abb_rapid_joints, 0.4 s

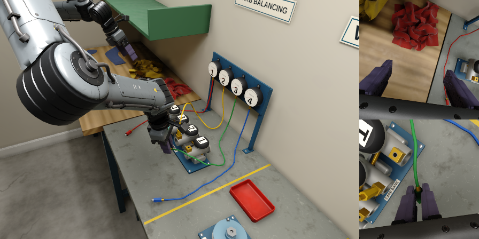R joints 8 53 -52 96 -35 -43 -44, 349 -324 917, 22 -3 -97, -69 -71 -14, 14. L joints -14 24 -18 122 -34 -70 -107, 384 164 1069, 44 -11 -89, 12 -98 18, 94. Torso joints 786. Base. Camera 92 -834 1506, 39 67 -63, 88 -47 4
T_ROB_R: MoveAbsJ [8.1,53.2,-51.9,96.0,-35.0,-43.3,-44.3], vmax, fine, tool0;
T_ROB_R: g_MoveTo 14.2;
T_ROB_L: MoveAbsJ [-13.7,24.1,-17.9,121.8,-33.7,-70.0,-107.4], vmax, fine, tool0;
T_ROB_L: g_MoveTo 94.0;
Set_torso [786.1];
Set_base [0.0,0.0,0.0];

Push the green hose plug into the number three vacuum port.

T_ROB_R: MoveAbsJ [6.6,60.7,-62.4,110.2,-2.8,-52.9,-65.8], vmax, fine, tool0;
T_ROB_R: g_MoveTo 0.1;
T_ROB_L: MoveAbsJ [-13.7,24.2,-18.0,121.8,-33.5,-70.0,-107.5], vmax, fine, tool0;
Set_base [0.0,-0.1,0.0];
